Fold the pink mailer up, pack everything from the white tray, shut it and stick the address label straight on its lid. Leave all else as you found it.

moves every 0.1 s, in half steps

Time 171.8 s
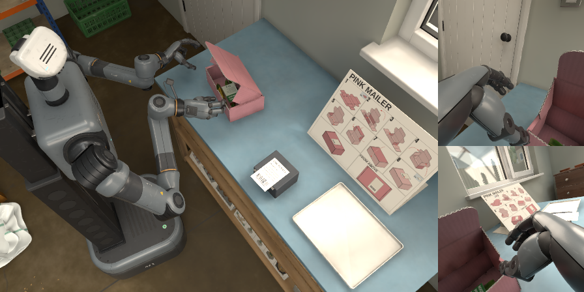C559 R479782468562552558576478439031t517523624i526570625m506570625r487540567e439790371 L456786531577563510484534407080t517502624i528405624m506405624r487460566e329779524

R460462510465494492500e506496536 L492494524542526532500e487430553
R470458520466492491500 L501498527540530531500
R475454529469488491500 L508502529539534529500
R481452532468486492500 L513504529539536527500
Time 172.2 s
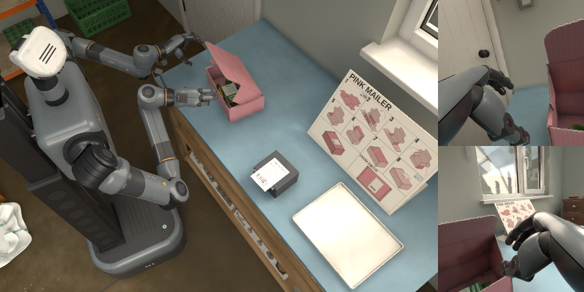C559 R472773472562562548578459453031t517523624i526570625m506570625r487540567e442788379 L456786537564576515454553428080t517502624i528405624m506405624r487460566e327764535

R482452533468486492500 L518504530538538525500e506424538
R483452535469486491500 L522506532535540525500e509424536
R483452538469484491500 L526508533530544523500e515434527
R485452542469484493500 L534512533525550520500e522444523
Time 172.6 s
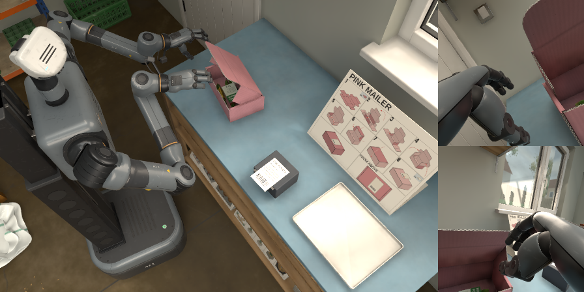C559 R469763480561569539579444474031t517523624i526570625m506570625r487540567e448782390 L461788544554583516426556462080t517502624i528405624m506405624r487460566e329748542

R486454543471484492500 L543512534518554516500e533458521
R487456545471484492500 L549514534510556513500
R490460551472482494500 L554516534505558511500
R494468558473480495500e516458543 L559516533503558511500
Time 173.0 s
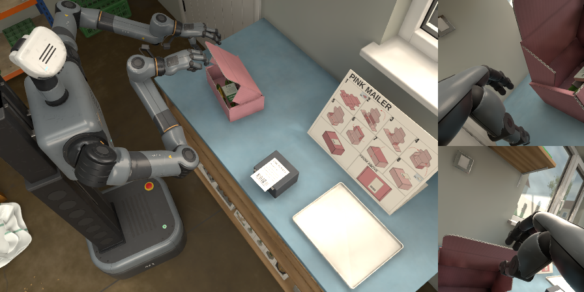C559 R466754489561573532578438495031t517523624i526570625m506570625r487540567e452773401 L470791550550587504413550497080t517502624i528405624m506405624r487460566e340741547

R497474564475478496500e514456541 L569520523501556510500e606498513
R498476568475476496500 L585530508500554508500e629526499
R499478572475476496500 L595542484498548510500e646540483
R501480574477476497500 L601546465498538507500
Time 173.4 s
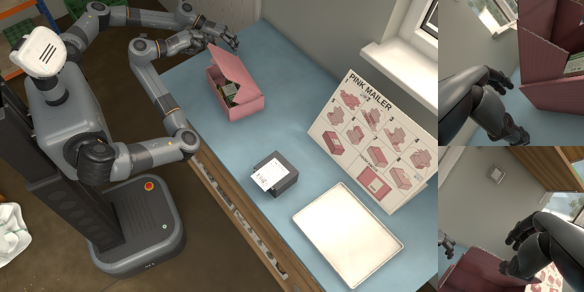C559 R466749506558578526574437524031t517523624i526570625m506570625r487540567e454764411 L490799550540590484417543536080t517502624i528405624m506405624r487460566e367745547

R501484557483480497500 L583540463500524503500
R499492525 L543518479500510500500
R497496506500498500500 L507502496
L496498501
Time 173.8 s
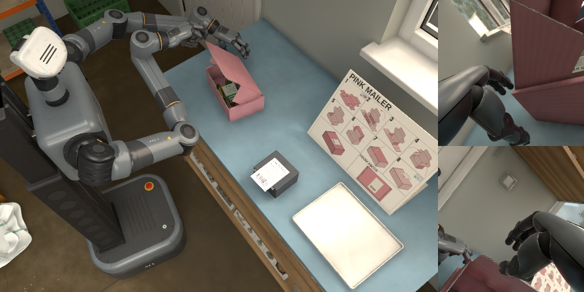C559 R465747511557579525572438532031t517523624i526570625m506570625r487540567e453760415 L498803546538591480420543542080t517502624i528405624m506405624r487460566e383750541

hold
hold
hold
R502500496
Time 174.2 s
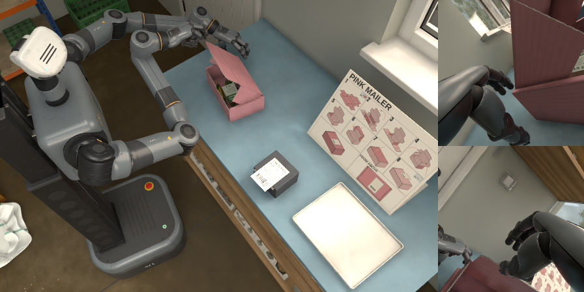C559 R466747511557579525572438532031t517523624i526570625m506570625r487540567e453760415 L499803546538591481420543542080t517502624i528405624m506405624r487460566e382750541

R500498497 L497498500
hold
hold
hold
R506528503500500497500t500506500i500495500m500495500 L505516479
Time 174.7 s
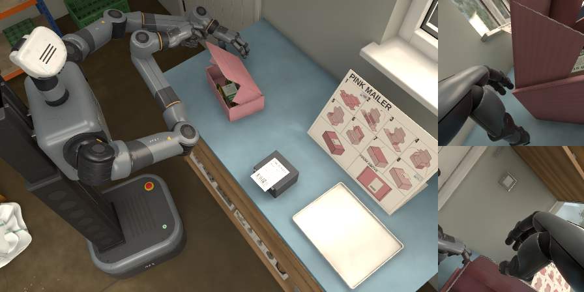C559 R466747511557579525572438532031t517523624i526570625m506570625r487540567e454760415 L498803547538590481420543541080t517502624i528405624m506405624r487460566e382750541

R513554505503500494500 L507530463
R524556508i500495500m500495500 L498526469
R529544511501502499500t500505500i500495500m500494500e505506487 L488510484
R522532509t500504500i500495500m500495500 L486504494
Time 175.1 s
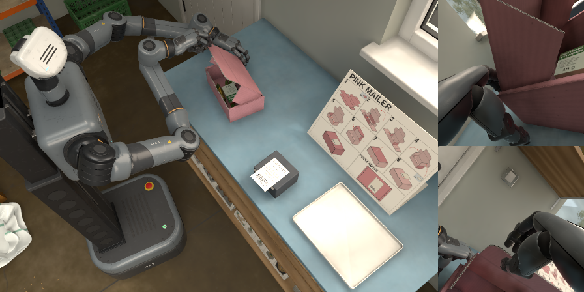C559 R470758513559577526570436530019t517529624i525565625m506564625r487540567e454763412 L498808540538591481420542541080t517502624i528405624m506405624r487460566e380752541

R511516506t500505500i500495500m500494500 L490500498
R504508502t500505500i500495500m500494500
Rt500505500i500495500m500494500 L499500499
Rt500505500i499495500m500494500
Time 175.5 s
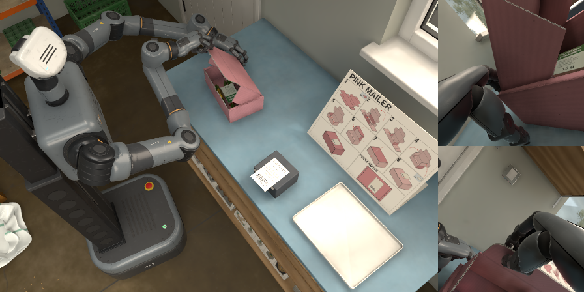C559 R472760514559577525570436530006t517535624i525558625m506557625r487540567e454763411 L497808540538590481420543541080t517502624i528405624m506405624r487460566e379752541

Rt500505500i499494500m500494500 Li500501501
Rt500505500i499494500m500499500
R500500500500500497500t500506498i500497499m500496498
R503500500505498487500t502518492i499493496m500491494r500500498 Li500502500
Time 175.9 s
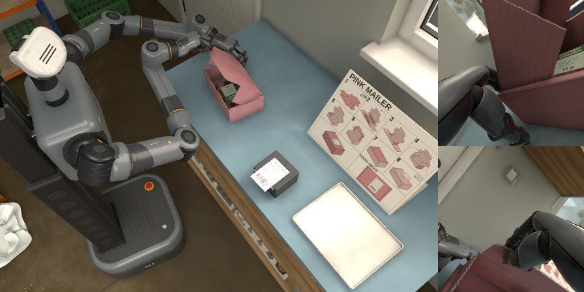C559 R472760514560576526570435530000t517538624i524554625m506555626r487540567e454763411 L497808540538590481420543541081t517502624i528404625m506405624r487460566e379752541

R504498502509498478500t504528486i499487493m500485491r500500497
R504498502512500475500t504530485i499485493m500484491
R504498502513500473500m500484491r500500497
R504500502512500472500r500500497
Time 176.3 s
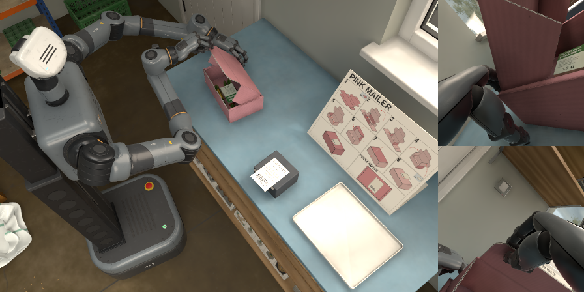C559 R473759514572562532556421525000t516541623i524554624m506554625r487540563e455763409 L497808540538590481420543541080t517502624i528406625m506405624r487460566e379752541

R504500502512500472500t505528486i499485493
R500506500512500472500m500483490r500500497e504492499
R496510498512500475500
R494512497511500476500
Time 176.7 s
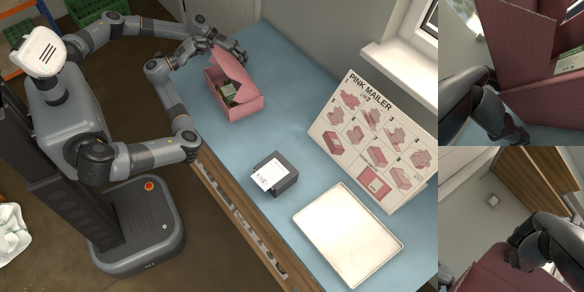C559 R473759515583542536539409517000t516541622i524555625m506554625r487540560e456762409 L497808540538590481420543541080t517502624i528406625m506405624r487460566e379752541

R494514497511500476500r500501498 Li500499500
R497514497511500476500
R497516497511500476500
R494528497512502475500t505526487i499483492r500501498
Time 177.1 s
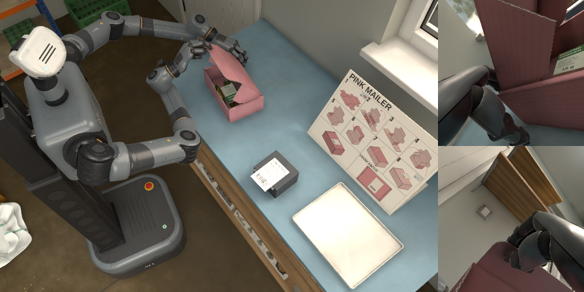C559 R472761514589524539522403510000t516542622i524555625m506555625r487541558e455763409 L496808540538591481420543541080t517502624i528405625m506405624r487460566e379752541

R492540494512502475500
R493548496509500478500 L499502499500502500500i500501500
R501552499505500485500e483512514 Li500502500
R511554503505502490500t505524489i498481492m500480489r500501500 L500502497
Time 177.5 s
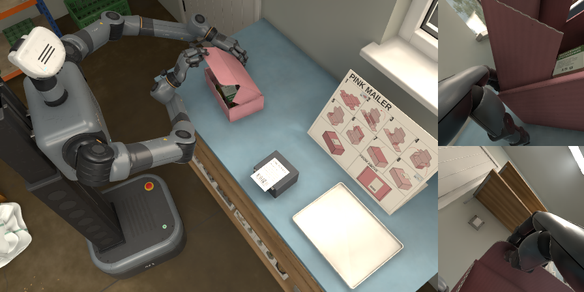C559 R469767513591506540506400502000t517543622i524556625m506556625r487542556e451766412 L496808540538591481419542541081t517502624i528403624m506405624r487460566e380752541

R520550506503502494500 Li500503500
R517532506 Li500504500
R511512503499500501500t505528486i499485493m500483490 Li500504501
R507506502499500501500
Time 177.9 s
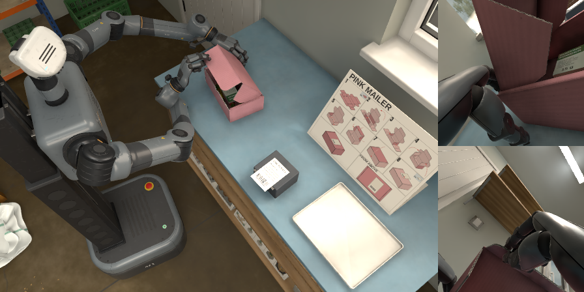C559 R470775513592501540501400500000t517539623i524553624m506553624r486543556e448768414 L497808540538591481419542541080t517502624i528405624m506405624r487460566e379752541

hold
hold
R508510500498502504500t504523490i499489495m500488493
R508518500498502507500t501508497i500496498m500496498
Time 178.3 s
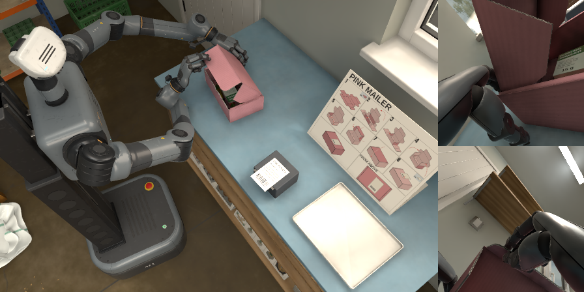C559 R470775513591500540500400500000t517539623i524553624m506553624r486543557e448768414 L497808540538591481419542541080t517502624i528405625m506405624r487460566e379752541

R511528500495502510500t500499500i500501500m500499500
R513534502494500511500t500499500i500501500m500501500
R516536502493500515500t500499500i500502500m500501500
R517536503492502521500t500501499i500501500m500500499
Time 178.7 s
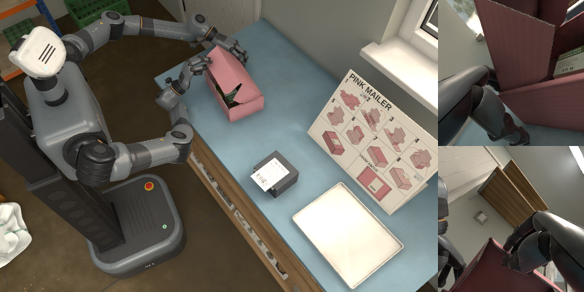C559 R471781514591507541507400503010t516533625i524557625m506560626r486543557e447770413 L497808540538591481419542541080t517502624i528405625m506405624r487460566e379752541

R515534505489502527500t500499498i500503499m500502498r500499502
R515530505486500529500t501495498i501510499m500506497r500499505
R514522503488500528500t501493498i501514499m500508497r500498506 Li500504500
R508514503489502524500i501513499m500509498r500498506
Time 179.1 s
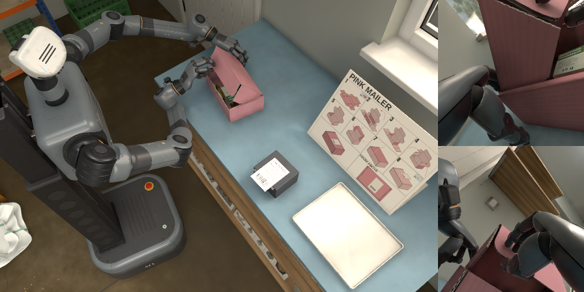C559 R473787514588527539525404511023t517527623i525567624m506567623r487541561e447772410 L497808540538590480419543541080t517502624i528405625m506405624r487460566e379752541

R507510502490502521500t500496501i501509500m500504501r500499505e507498493 Li500503501
R506508503491500520500r500500504e510496493
R506504503495500513500m500498501
Ri500499500
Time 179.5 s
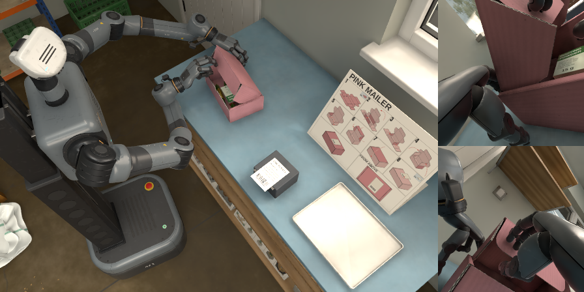C559 R474789514584539537536408516034t517523624i526576624m506571624r487540566e448772409 L497808540538590480420543541080t517502624i528405625m506405624r487460566e379752541

Ri500497501
Ri500496501
R503502500498500504500i500495501 L499502499i500503500
R497496497493500515500i500495500 L499488499
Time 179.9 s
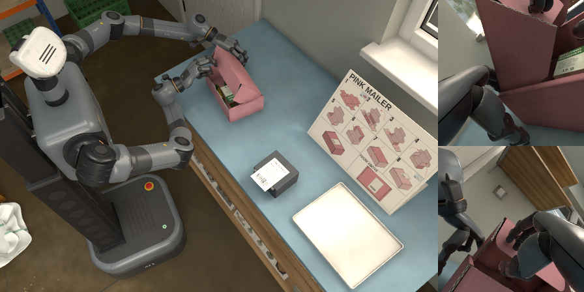C559 R474789515584540537537409516033t517523624i526574625m506570624r487541566e448772409 L497808540538590480420543541080t517502624i528406625m506405624r487460566e379752541

R493490496487502527500i500495500 L494472497
R489488494486502532500 L482452492i500501500
R487490495488500531500i500497500 L468438486
R492492497488500525500 L459436483i500499500
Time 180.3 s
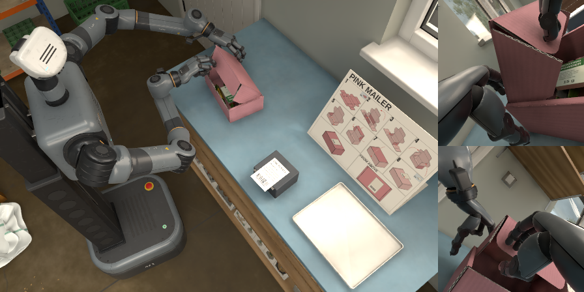C559 R471788513573561532556421524030t517523624i526570625m506570624r487541566e449773406 L493798539538591481420542542079t517502624i528407625m506405624r487460566e373746545

R497494497490500518500 L458444482
R497502497494500511500 L461464482i500499500
R494512497498500507500i500501500 L466482485
R492524497498502504500i500502500e496504498 L472502488i500501500
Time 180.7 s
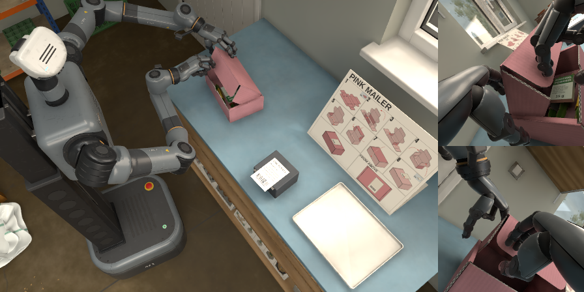C559 R470788513566569529563428528029t517523624i525567624m506570624r487541566e449774405 L485790535538590481420543542081t517502624i528404625m506405624r487460566e363739548

R492532497498502504500e494504500 L479514490
R492536497i500504500 L482522492
R493538496i500505501m500501501 L483524491i500504501
R490532495 L483528491i499505501
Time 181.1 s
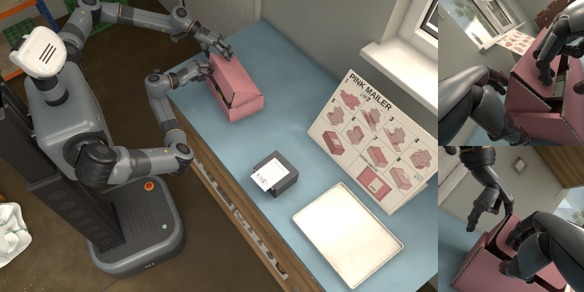C559 R467796512565571528565429528029t517523624i526569624m506568624r487541566e447776405 L481793533538590481420543541082t517502624i528402624m506405624r487460566e360740548

R492522497i500503500 L486528494i499506501
R496510498m500503501 L490522495i499508501
Ri500502500 Li499510501
Rm500505501 Li499511502
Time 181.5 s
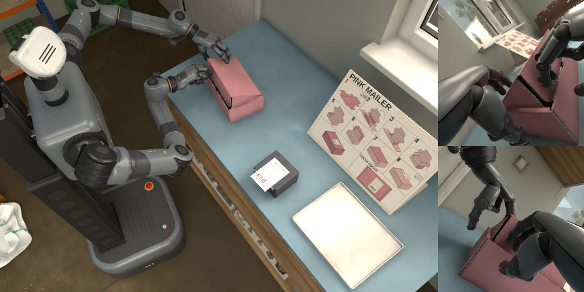C559 R466799511565571528565429528030t517523624i526571624m506567624r487541566e446777405 L479795533539590480420544541083t517502624i528400623m506405624r487460566e358741548

Li499512502
Rm500506501 Li499513502
L492512497i499513502
R499498499 L489516497i499514502
R478494491i500500501m500507502 L489520497i499515502
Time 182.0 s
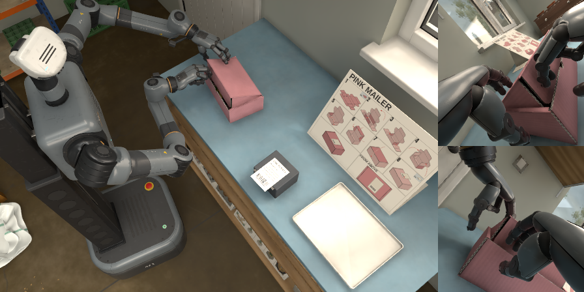C559 R466799511565571528565429528031t517523624i526572625m506568624r487541566e446777405 L478796532539590480420544541082t517502624i528401624m506405624r487460566e357741548

R460490478i500499500 L490524498i498515502
R469484461500498500500i500498500e512506472 L493524498i499514501
R487478449500496500500m500498500e525500457 L497522500i499508501
R500476442500496500500m500496499e527498447 L499522501i499506500
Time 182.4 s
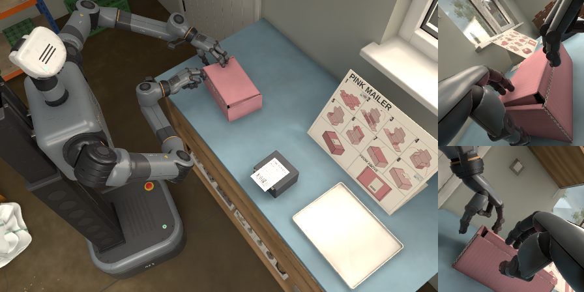C559 R460796503564571529565429529033t517523624i526570625m506574626r487541566e448779399 L477799532538590480420543542077t517502624i527411625m506405624r487460566e357743548

R506478439 L499520501i500504500
R510482441499498499500 L497518503i500502500
R514484442 L499516501i500501500
R520488443e520490443 Li500501500
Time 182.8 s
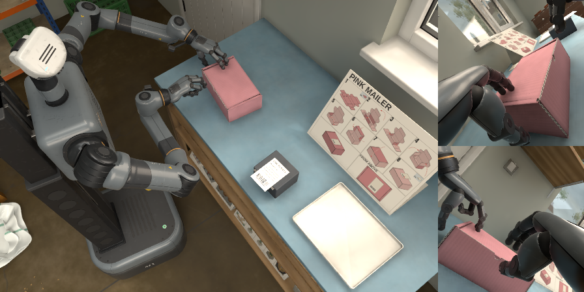C559 R461791489564570530564429530031t517523624i526570625m506571625r487541566e453778386 L476802532539590480420543542078t517502624i528410625m506404624r487460566e357745548

R526492443e519486441 L501506501i500500501
R527492444e516486438 L501482501
R527492444e513484438 L501458501501500504500i500500501m500501501
R527492441e510482435 L504454493507502513500i500498499
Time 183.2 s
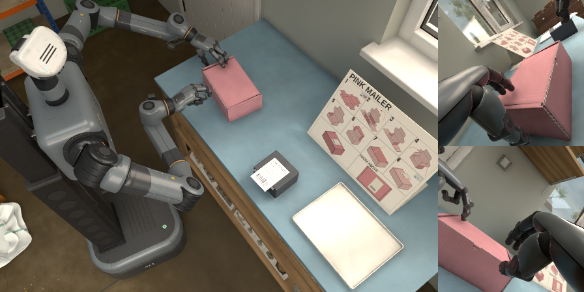C559 R466790479564571530564429530031t517523624i526570625m506571625r487541566e456775372 L476799532538590480420543542078t517502624i528409626m506405624r487460566e356741548

R529494440e509478434 L503466489514506523500i500496499
R530494441e506476434 L503474489518508527500
R528494443e503472436 L503476492518506527500
R527494444 L502476490518506527500
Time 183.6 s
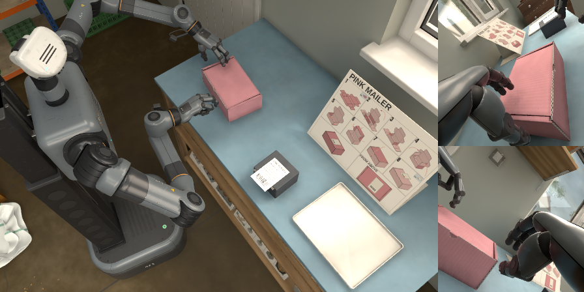C559 R473788464564570530564429530031t517523624i526570625m506571625r487541566e458769357 L477792530519598490416522549080t517502624i528406625m506405625r487460566e364727549

R527492444 L502474490516506529500
R526492443 L503476489516506529500
R527494441e492458436 L503476489518506527500
R528494443e492452439 L503476489518508527500
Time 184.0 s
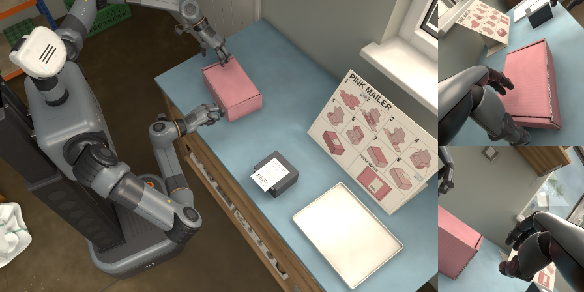C559 R479786451564570530564429530031t517523624i526570625m506571625r487541566e456761343 L476787528498600502416497554080t517502624i528405625m506405625r487460566e374718547

R524494447e489454442 L503478489516506526500
R515496466 L502486493509504516500
L500494497503502506500
hold
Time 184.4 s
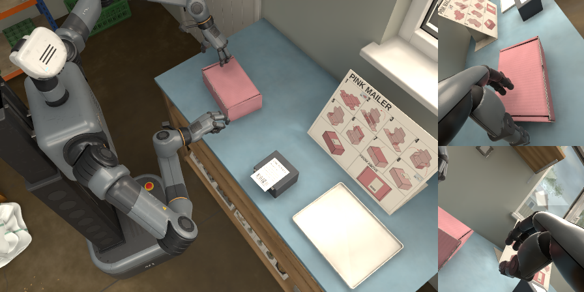C559 R483785444564570530564429530031t517523624i526570625m506571625r487541566e455755335 L476783526486598510419483556080t517502624i528405625m506405625r487460566e380714545

hold
hold
hold
R499500499
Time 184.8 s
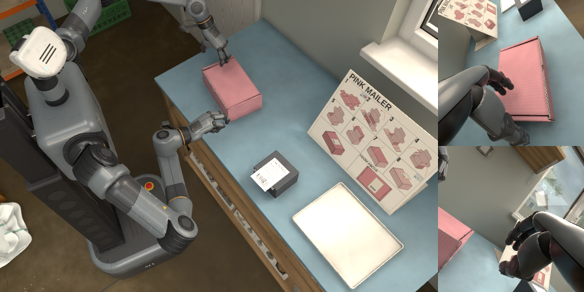C559 R483785444564570530563429530031t517523624i526570625m506571625r487541566e455755335 L476783527486599510419483556080t517502624i528405625m506405625r487460566e380714545

R497498500 L499498499
hold
hold
hold
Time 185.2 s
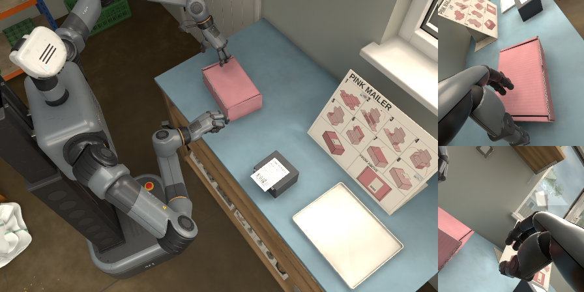C559 R482785444564570530563429530031t517523624i526570625m506571625r487541566e455755335 L476783526486599510419483556080t517502624i528405625m506405625r487460566e380714545

Re490512495
R499500501e473536489
Re459552486
Re451558486
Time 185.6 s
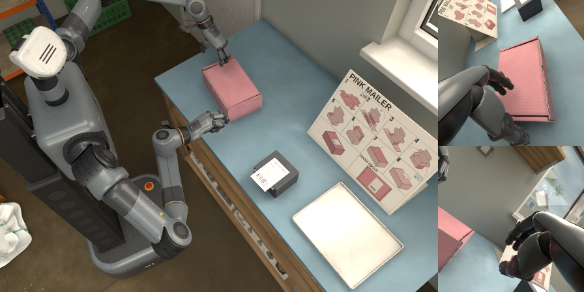C559 R482785444564571530564429530031t517523624i526570625m506571625r487541566e450762333 L476783526486599510419483556080t517502624i528405625m506405625r487460566e380714545

R500500500500500500500e447560490
Re442560494
Re438558498 L500500500
Re432558504
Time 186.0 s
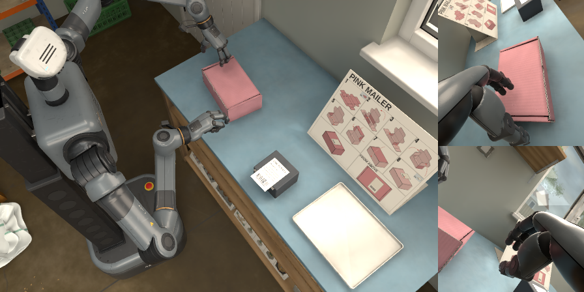C559 R482785444564571530564429531031t517523624i526570625m506570625r487541566e437775332 L476783526486599510419483556080t517502624i528405625m506405625r487460566e380714545

Re428558508
Re425556513
Re422554519
Re419550527
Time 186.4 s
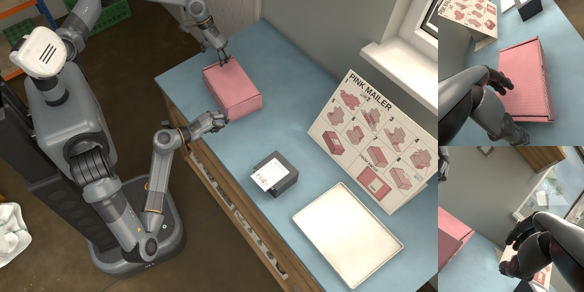C559 R482785444564571530564429531031t517523624i526570625m506570625r487541566e421787335 L476783526486599510419483556080t517502624i528405625m506405625r487460566e380714545

Re416544533
Re415540539
R505500487501500499500e423526526
R517504454503496497500e447492473
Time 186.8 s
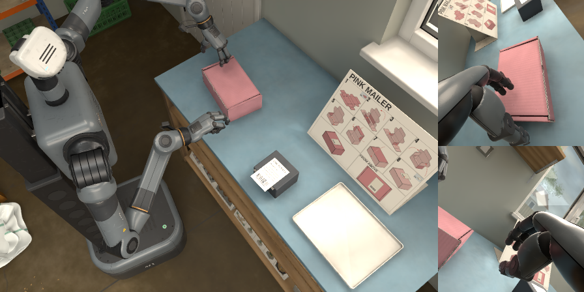C559 R483785442564570531563429531031t517523624i526570625m506570625r487541566e403795342 L476783527486599510419483556080t517502624i528405625m506405625r487460566e380714545

R528508422503492497500e465462428
R532510409503490497500e468450420
R534510410503490497500e464450433
R532510412502490496500e458456449
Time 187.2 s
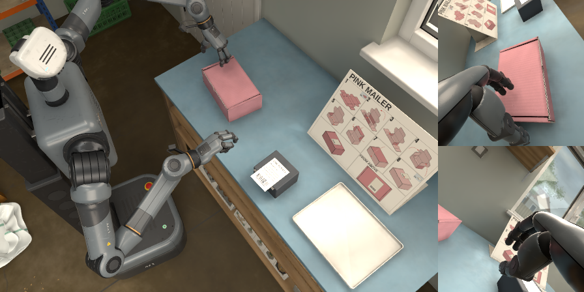C559 R489787425563569536560427534031t517523624i526570625m506570625r487541566e395785327 L476783526486599510419483556080t517502624i528405625m506405625r487460566e380714545

R531510413502490496500
R532510412503492497500
R534510410503492497500
R534510410503490497500
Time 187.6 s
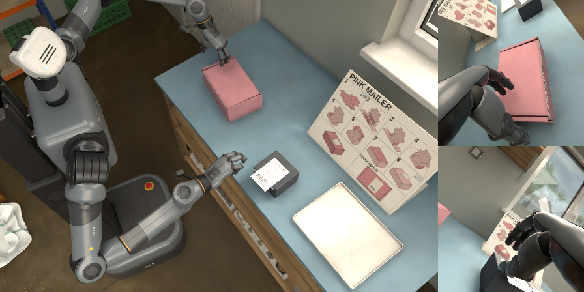C559 R496789406562566542555425537031t517523624i526570625m506570625r487541566e385780322 L476783526486599510419483556080t517502624i528405625m506405625r487460566e380714545

R532510412502490496500
R532510412502492496500
R529510423503492497500
R515506458
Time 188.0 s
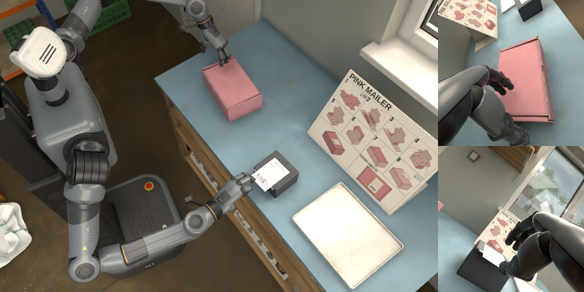C559 R504791386560564548550423540031t517523624i526570625m506570625r487541566e382780323 L476783526486599510419483556080t517502624i528405625m506405625r487460566e380714545

hold
hold
hold
R500500500
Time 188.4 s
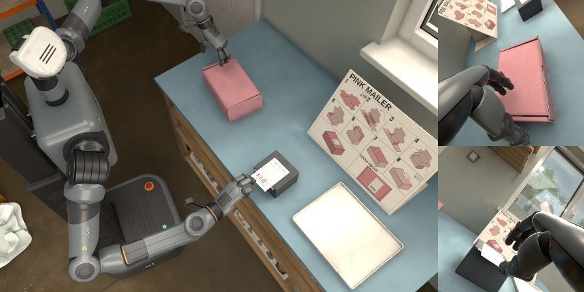C559 R504791386560564548550423540031t517523624i526570625m506570625r487541566e382780323 L476783526486599510419483556080t517502624i528405625m506405625r487460566e380714545

R501508499502500496500 Lt500496500i500503500m500503500
R504530502510500488500 Lt500490500i499508500m500509500
R510548507516502482500e483572604 Lt500488500i499511500m500511500
R516544517512502486500e502556586 Lt500488500i499511500m500511500
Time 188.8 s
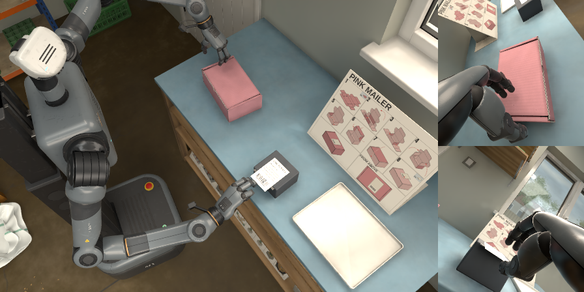C559 R505798387566554552543416533031t517523624i526570625m506570625r487541566e380789335 L476783526486599510419483556061t517492624i527414625m506414625r487460566e380714545

R525530523504500493500e521530546 Lt500489500i499511500m500512500
R526518522e528516521 Lt500489500i499511500m500513500
R522508515e524510511 Lt500490500i499512500m500513500
R515502510 Lt500491500i499512499m500512499
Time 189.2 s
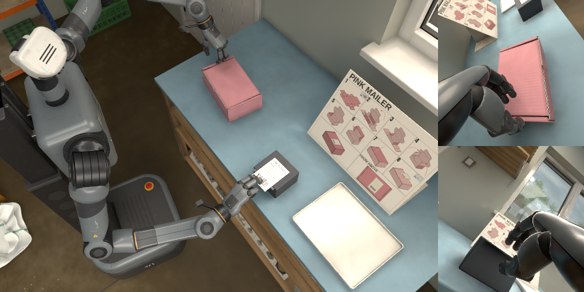C559 R511801391567553552541415532031t517523624i526570625m506570625r487541566e384794343 L476783526486599510419483556034t517480624i526428625m506429625r487460566e380714545

R510500507 Lt500491500i499507499m500506499
Lt500501499i500502499
Lt500492498i500506499m500506498r500500499
Lt500498500i500502500m500501500r500500501
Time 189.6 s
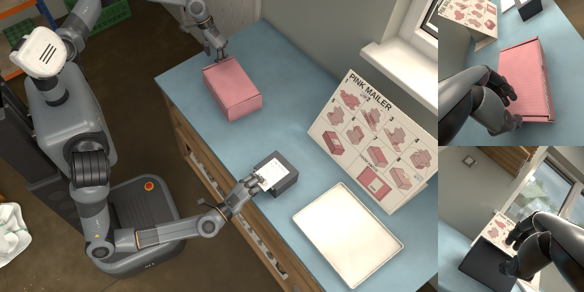C559 R512801392567553552542415532031t517523624i526570625m506570625r487541566e386795343 L476783526486599510419483556021t517473623i525435624m506436624r487460566e380714545

Li500501501
Li500499501m500500501r500500501
Lt501488497i500506499m500506498r500500498
Lt500499500i500499500m500499500r500500499
L499500501i500499500m500498500
